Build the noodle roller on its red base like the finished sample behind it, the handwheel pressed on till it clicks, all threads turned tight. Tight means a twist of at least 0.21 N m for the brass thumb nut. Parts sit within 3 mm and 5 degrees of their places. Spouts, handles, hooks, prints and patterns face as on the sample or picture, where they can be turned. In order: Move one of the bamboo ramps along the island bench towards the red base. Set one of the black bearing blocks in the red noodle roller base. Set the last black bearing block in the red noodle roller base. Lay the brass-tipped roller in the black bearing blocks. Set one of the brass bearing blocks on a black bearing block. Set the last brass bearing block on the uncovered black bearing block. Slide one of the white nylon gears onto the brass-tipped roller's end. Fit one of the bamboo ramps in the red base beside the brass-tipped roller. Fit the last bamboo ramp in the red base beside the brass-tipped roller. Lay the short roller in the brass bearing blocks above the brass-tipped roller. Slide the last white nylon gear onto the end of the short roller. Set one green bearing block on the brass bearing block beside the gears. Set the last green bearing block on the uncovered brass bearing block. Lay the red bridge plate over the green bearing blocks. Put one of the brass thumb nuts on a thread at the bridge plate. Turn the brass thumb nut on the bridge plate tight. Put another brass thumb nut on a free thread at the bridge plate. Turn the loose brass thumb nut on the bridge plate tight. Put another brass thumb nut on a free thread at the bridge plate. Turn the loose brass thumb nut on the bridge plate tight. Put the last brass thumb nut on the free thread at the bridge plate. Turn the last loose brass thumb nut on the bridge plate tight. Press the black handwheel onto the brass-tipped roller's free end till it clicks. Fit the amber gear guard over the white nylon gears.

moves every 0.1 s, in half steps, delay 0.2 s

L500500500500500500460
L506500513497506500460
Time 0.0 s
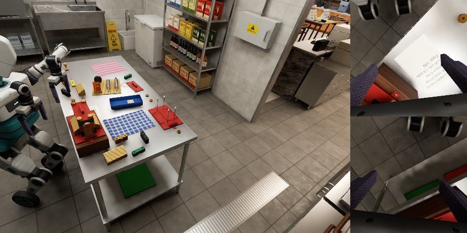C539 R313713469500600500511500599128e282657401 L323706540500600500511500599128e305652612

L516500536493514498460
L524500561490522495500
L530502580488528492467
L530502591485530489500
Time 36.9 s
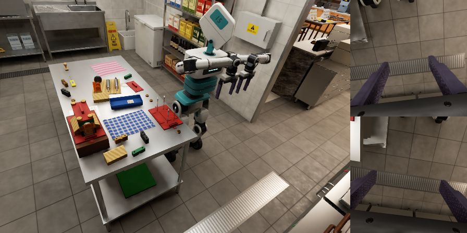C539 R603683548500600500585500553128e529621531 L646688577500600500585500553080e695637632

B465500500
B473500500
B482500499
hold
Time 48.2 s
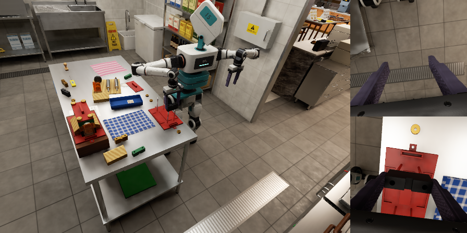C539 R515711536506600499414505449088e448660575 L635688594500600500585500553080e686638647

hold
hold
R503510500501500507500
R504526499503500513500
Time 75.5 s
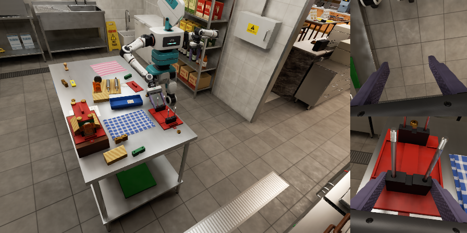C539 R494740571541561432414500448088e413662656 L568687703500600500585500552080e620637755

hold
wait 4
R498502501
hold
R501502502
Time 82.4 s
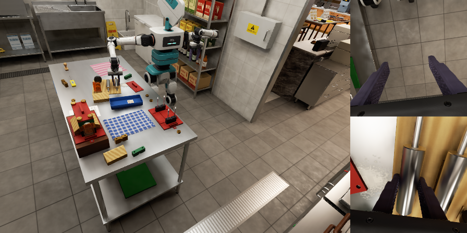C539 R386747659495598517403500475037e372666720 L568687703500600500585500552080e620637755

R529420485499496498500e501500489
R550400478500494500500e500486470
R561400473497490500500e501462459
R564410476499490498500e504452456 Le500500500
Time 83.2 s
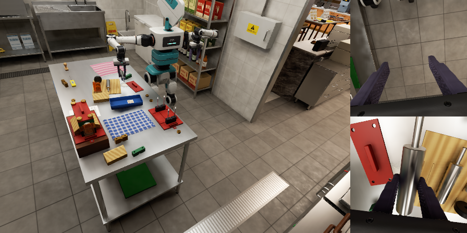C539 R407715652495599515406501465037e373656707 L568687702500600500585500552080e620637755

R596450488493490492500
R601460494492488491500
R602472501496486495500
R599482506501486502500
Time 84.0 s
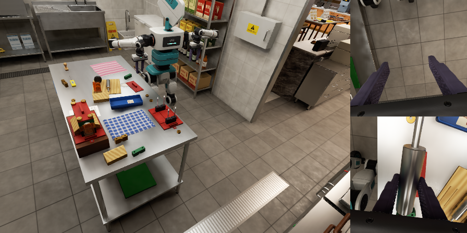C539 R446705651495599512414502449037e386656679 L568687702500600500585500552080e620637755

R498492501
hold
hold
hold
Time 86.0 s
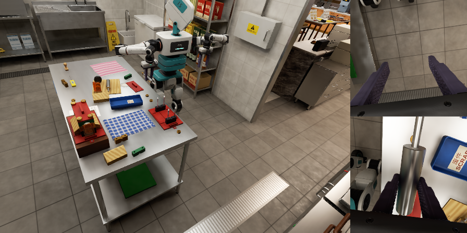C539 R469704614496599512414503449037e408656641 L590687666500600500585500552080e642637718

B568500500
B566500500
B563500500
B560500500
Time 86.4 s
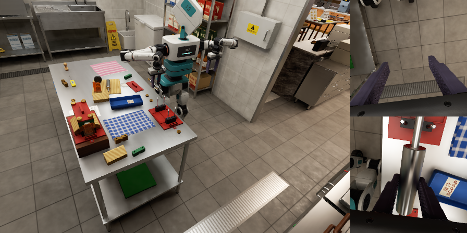C539 R484704588496599513414503449037e424656615 L606687640500600500585500552080e657637692

B556500500
B550500501
B542500501
B534500500
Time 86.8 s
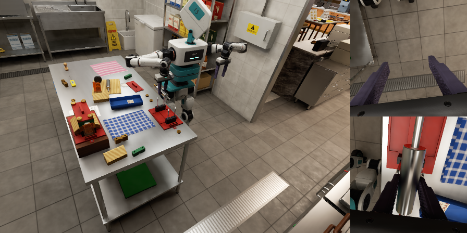C539 R496704569496599513414503449037e434656599 L618687621500600500585500552080e667637675

B527500500
B518500500
B509500500
hold
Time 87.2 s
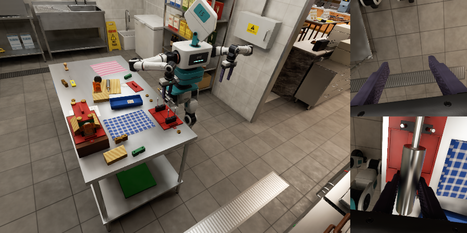C539 R504704556496599513414503449037e443656585 L625687608500600501585500552080e676637662

hold
hold
hold
R502496499
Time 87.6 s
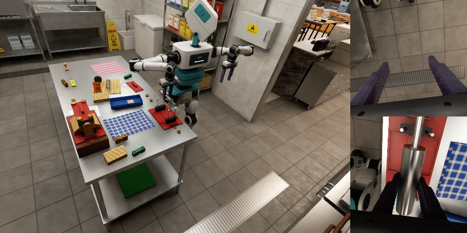C539 R504704556496599513414503449037e444656583 L625687608500600500585500552080e677637660

R500520497501500504500
R502548493504500507500
R503574495502498506500
R502588496501498504500
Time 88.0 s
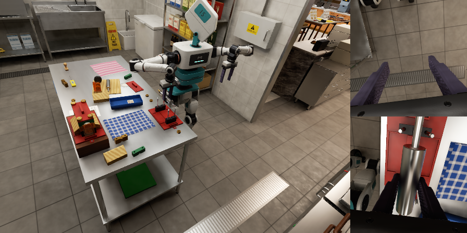C539 R504711555493599514414501449037e444657582 L626687608500600500585500552080e677637660

R500578500
R501556502
R501526502
hold
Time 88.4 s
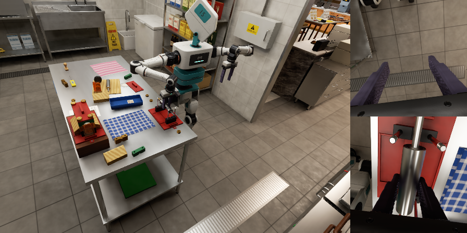C539 R504729554491599514414500448037e445659581 L626687607500600500585500552080e677637660

hold
hold
hold
hold
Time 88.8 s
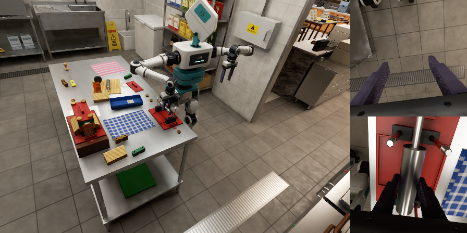C539 R504731554491599514414500448037e445659581 L626687608500600500585500552080e677637660

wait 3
R500494500
R500498500
R500502500
R501502502
R501502502502502499500
R501502502
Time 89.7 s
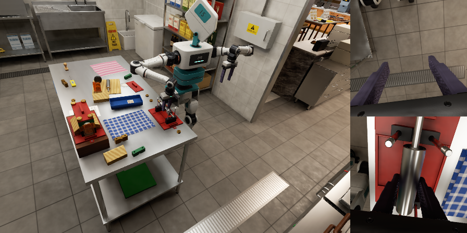C539 R504732554491599514414500448037e445660581 L626687608500600500585500552080e677637660

R500502500501500502500
R502502499
R503502500
R501502502
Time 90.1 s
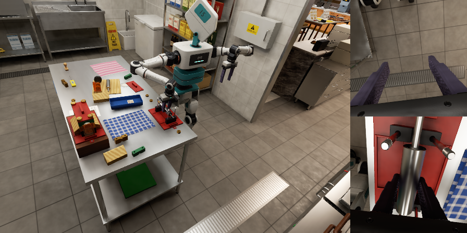C539 R504734554491598515414500449037e445660581 L626687608500600500585500552080e677637660

R500502500
R500502500
R501502502
R501502502
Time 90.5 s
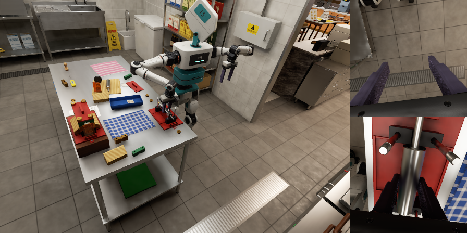C539 R504737554491598515414500449037e446661580 L626687608500600500585500552080e677637660

R500502500
hold
hold
R498502501500500500512
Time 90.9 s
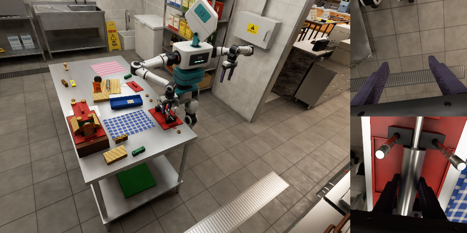C539 R504739554491598515414500449037e446661580 L626687608500600500585500552080e677637660

hold
hold
hold
hold
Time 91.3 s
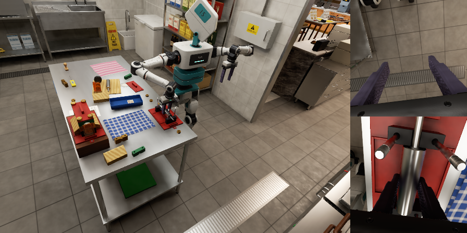C539 R504739554491598515414500449037e446661580 L626687608500600500585500552080e677637660

hold
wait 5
R502502499
hold
R500500500
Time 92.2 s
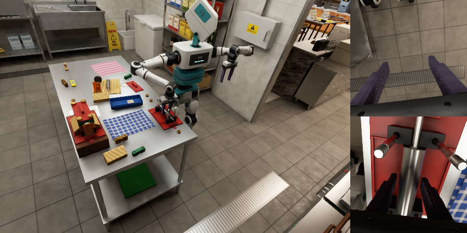C539 R504740554491598515414500449049e446661580 L626687608500600500585500552080e677637660

hold
R500498500
R500476500
R499450498500500500507
R482438486501490502500
R462438466503476503500
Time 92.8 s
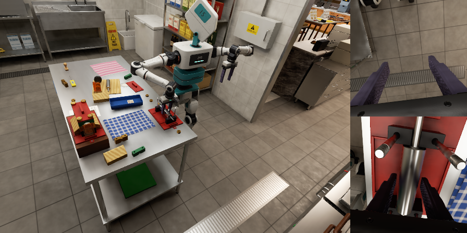C539 R504736554491598515414500449049e445660581 L626687608500600500585500552080e677637660

R441458445503462503500
R425486430504452505500
R418500425504450505500
R417502424502448506500
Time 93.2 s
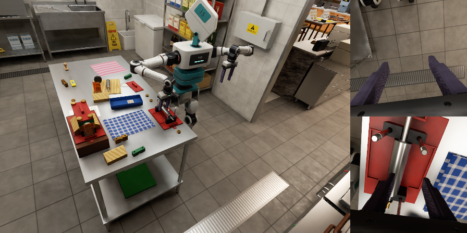C539 R494725545487598514427500431056e444659582 L626687608500600500585500552080e677637660

R416502422502446506500
R418504423501446507500
R418508423501448507500
R417510421499448508500
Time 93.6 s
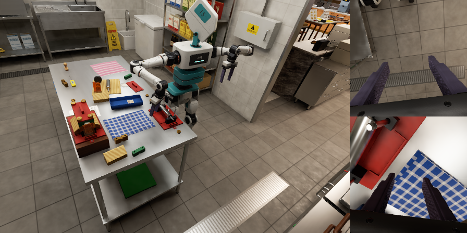C539 R476725528479597510459501409056e445659581 L626687608500600500585500552080e677637660

R419512420498446507500
R419512420498446507500
R420514418498446507500
R420516418497446505500e508500488
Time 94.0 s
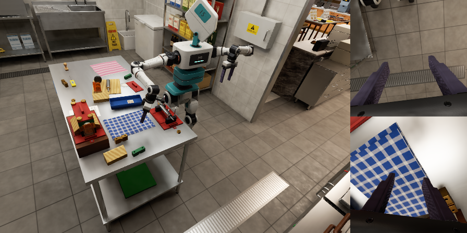C539 R460727513473596502493500400056e446660579 L626687608500600500585500552080e677637660

R421518420495448507500e511498485
R424518420495448507500
R436518431495454507500
R450514446494466505500
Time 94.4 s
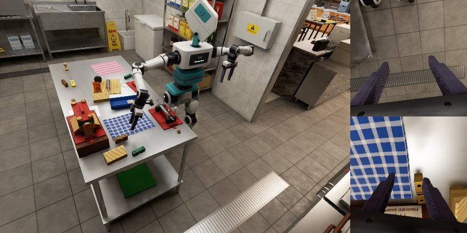C539 R441731494470595488537500407056e451661575 L626687608500600500585500552080e677637660

R471508467495480504500
R490502485
R500500494498498501500
R500500500
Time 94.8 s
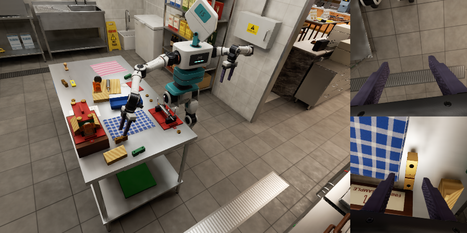C539 R432734484471594481555500417056e453662572 L626687608500600500585500552080e677637660

hold
R500502500
R497518497502500499500
R492540494
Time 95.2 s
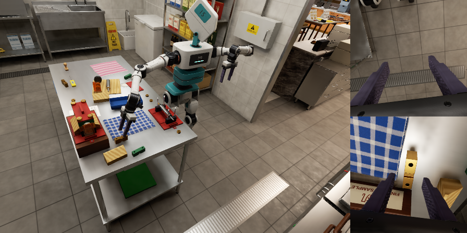C539 R432734484471594480556500417056e453662572 L626687608500600500585500552080e677637660

R491548492502498499500
R491542492
R493524495
R497508497
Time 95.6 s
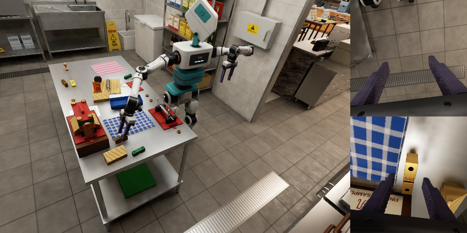C539 R430741483472594481557500418056e457665570 L626687608500600500585500552080e677637660

hold
R500500500500500500460
R500500500500500500460
R500500500500500500460
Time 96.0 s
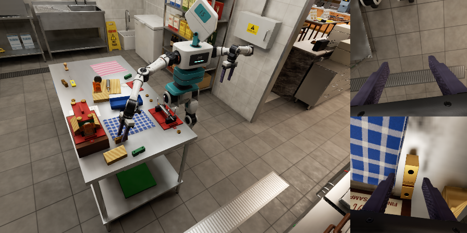C539 R429744482472594481557500418056e459667568 L626687608500600500585500552080e677637660

hold
R500500500500500500460
R500500500500500500477
hold
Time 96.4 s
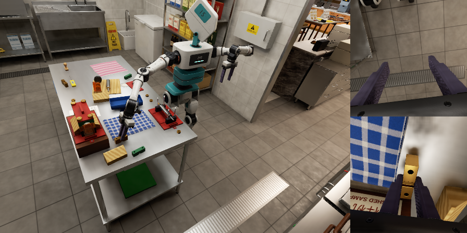C539 R429744482472594481557500418024e459667568 L626687608500600500585500552080e677637660

hold
R504474502
R515448505
R536424514499502498500
R560414522
R569416527499502498500
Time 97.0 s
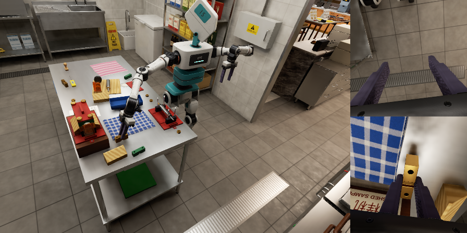C539 R431739482472594481557500418024e457665570 L625687607500600500585500552080e677637660

R573422529499502498500
R576426532499502498500
R579430535
R583436536500502497500
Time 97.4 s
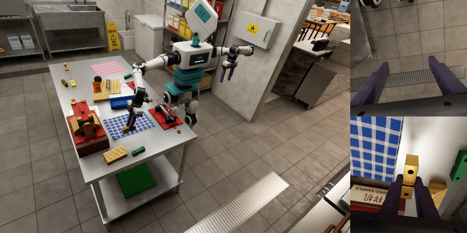C539 R447720489473594481556499417024e449659576 L626687608500600500585500552080e677637660

R585444542500502497500
R588450545500502497500
R589456550500502497500
R590462551
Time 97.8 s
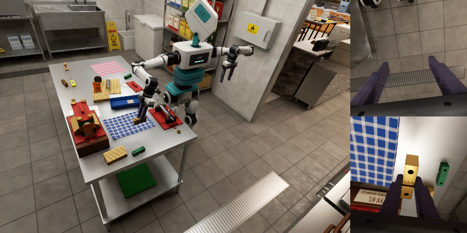C539 R465708498473594481554498416024e449658576 L626687608500600500585500552080e677637660

R590468554499502498500
R590474560500502497500
R590480562500502497500e515494487
R589488565499502496500e517494485
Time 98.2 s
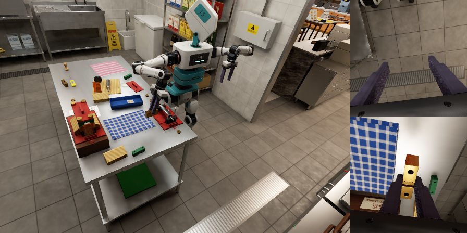C539 R484701509474595481553497415024e451657574 L626687608500600500585500552080e677637660

R588494569e520494483
R582502572
R578508570502502499500
R564512561
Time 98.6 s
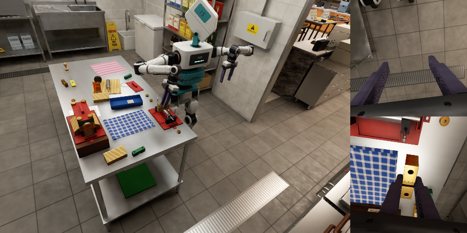C539 R502699524476595480552495415024e455656570 L626687608500600500585500552080e677637660

R548512546
R525506526
hold
R501496502
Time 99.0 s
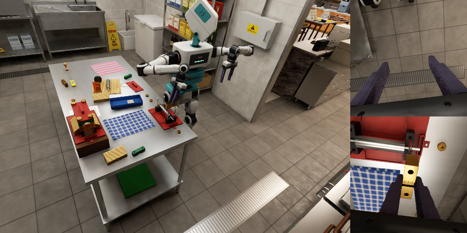C539 R514702535476595481551496414024e460657567 L626687608500600500585500552080e677637660

hold
R501498502
R503502503
R503506503
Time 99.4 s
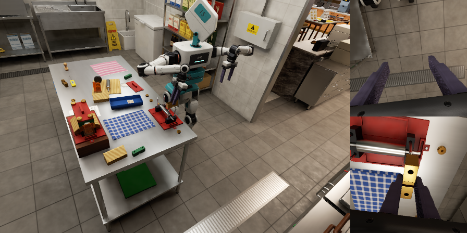C539 R514702536476595481551496414024e460657567 L626687608500600500585500552080e677637660

R501506502
R501506502
R501506502
R501508502
